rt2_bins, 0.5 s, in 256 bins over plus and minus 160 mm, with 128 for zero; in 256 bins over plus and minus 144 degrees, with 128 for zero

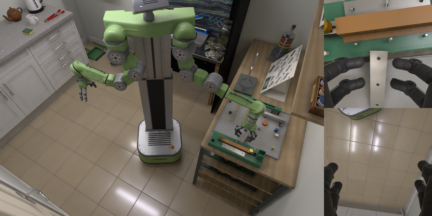R 22 -513 143, 0 0 -100, 95 -31 0, 126, tips 18 -74 147, 18 74 147, -18 74 147, -18 -74 147. L 416 590 66, 28 -17 -95, -63 -77 -4, 40, tips 18 28 131, 18 -28 131, -18 -28 131, -18 28 131. Base. Camera 1136 77 1341, -62 -2 -79, 2 100 -4

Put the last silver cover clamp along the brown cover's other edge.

0 128 128 128 128 128 128 0 128 128 128 128 128 128 128 128 128 128 128 128 129 128 122 128 128 128 174 128 128 128 128 128 128 128 128 128 128 128 128 128 128 128
